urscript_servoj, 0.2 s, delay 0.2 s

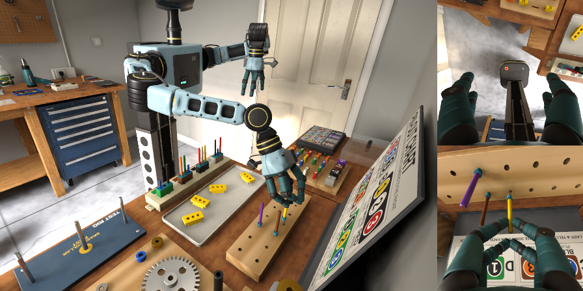R joints 85 47 -92 65 -113 54 131, 699 -385 117, 56 -14 -82, 25 97 0, 1, tips 19 -8 131, 19 9 132, -19 5 125, -19 -5 126. L joints 103 31 -81 106 -75 102 -13, 408 68 262, 0 0 -100, 0 -100 0, 112, tips 19 66 131, 19 -66 131, -19 -66 131, -19 66 131. Torso joints 747. Base. Camera 738 -850 482, -42 78 -46, 88 48 2
servoj([1.4768, 0.8212, -1.6016, 1.1277, -1.9714, 0.9476, 2.2801]) # right
rq_move(252) # right
set_thumb([0.019, -0.008, 0.131]) # right
set_index([0.019, 0.009, 0.132]) # right
set_middle([-0.019, 0.005, 0.125]) # right
set_ring([-0.019, -0.005, 0.126]) # right
servoj([1.7921, 0.5372, -1.4143, 1.8476, -1.3107, 1.7747, -0.2193]) # left
rq_move(0) # left
set_thumb([0.019, 0.066, 0.131]) # left
set_index([0.019, -0.066, 0.131]) # left
set_middle([-0.019, -0.066, 0.131]) # left
set_ring([-0.019, 0.066, 0.131]) # left
set_torso([0.747])
set_base([0.000, 0.000, 0.0000])

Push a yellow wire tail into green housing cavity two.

servoj([1.5435, 0.9043, -1.5623, 1.2335, -1.9206, 1.0269, 2.1928]) # right
rq_move(255) # right
set_thumb([0.019, -0.002, 0.129]) # right
set_index([0.019, -0.003, 0.127]) # right
set_middle([-0.019, -0.012, 0.114]) # right
set_ring([-0.019, 0.011, 0.115]) # right
servoj([1.7925, 0.5365, -1.4142, 1.8482, -1.3105, 1.7747, -0.2181]) # left
set_base([0.000, 0.000, -0.0001])
